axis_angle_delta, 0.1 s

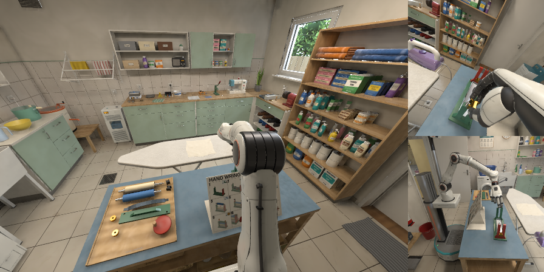R 685 -254 201, 20 -1 -98, -8 -100 0, 19, tips 21 46 176, 33 87 178, 9 87 178, -15 60 80, -31 59 72. Base. Camera 30 137 816, 83 -18 -53, -21 -98 0

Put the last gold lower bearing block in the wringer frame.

position: 0.0 -0.1 0.0; rotation: 0.98 -0.17 0.00 1.5; gripper: 0.5; thumb: 0.1 1.3 -0.3; index: -0.1 -0.6 -0.2; middle: 0.0 -0.7 -0.3; ring: 0.0 0.0 0.0; little: 0.1 0.0 0.0
base: 0.0 0.0 0.0
